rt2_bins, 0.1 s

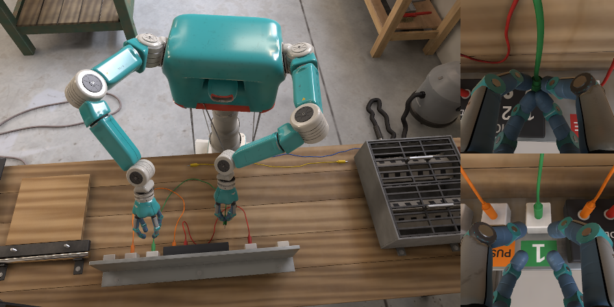R 642 -201 957, 63 8 -77, 45 77 45, 33, tips 0 -23 123, 23 0 123, 0 23 124, -23 0 123. L 566 43 914, 65 2 -76, -57 67 -47, 6, tips 0 13 121, 15 0 122, 0 -6 118, -4 0 117. Base. Camera 911 72 2015, -48 -2 -88, -7 100 1

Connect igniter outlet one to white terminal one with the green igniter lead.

0 128 128 128 128 128 128 187 128 128 128 128 128 128 128 128 128 128 128 128 127 128 133 128 128 128 255 128 128 128 128 128 128 128 128 128 128 128 128 128 128 128
